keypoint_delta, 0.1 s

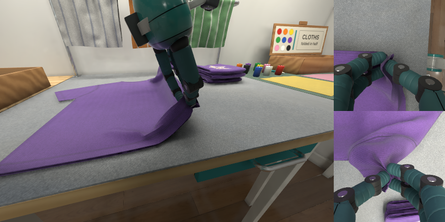R 6 31 463, 10 99 12, -25 -10 96, 0, tips 0 -8 145, 12 4 147, -12 5 146. L 39 76 193, 38 92 11, 26 0 -96, 0, tips 0 2 145, 12 -12 147, -12 -13 146. Base. Head -15 28. Camera 920, 0 47 88, 100 0 0

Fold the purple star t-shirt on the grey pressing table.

R473490489504498508504497508t500526484i500478488m500480489 L478498493519491501517490510t500473482i500523489m500522490
